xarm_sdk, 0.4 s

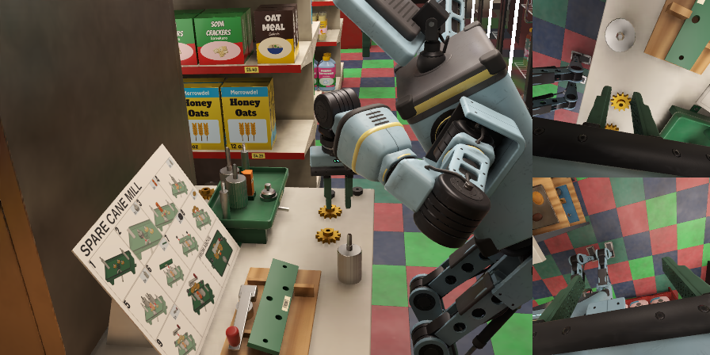R 293 -318 299, 0 0 -100, 0 -100 0, 110. L 331 369 143, 0 0 -100, 99 12 0, 29. Base. Camera 247 1469 741, 19 -88 -44, -98 -18 -7
right.set_servo_cartesian([292.5, -317.9, 298.6, -180.0, 0.0, 0.0])
right.set_gripper_position(850)
left.set_servo_cartesian([331.0, 369.0, 143.2, 179.9, 0.1, 97.1])
left.set_gripper_position(222)
base.move(0.0, 0.0, 0.0)

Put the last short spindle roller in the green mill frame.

left.set_servo_cartesian([311.1, 418.3, 143.1, 180.0, 0.1, 89.3])
base.move(0.0, -0.1, 0.0)
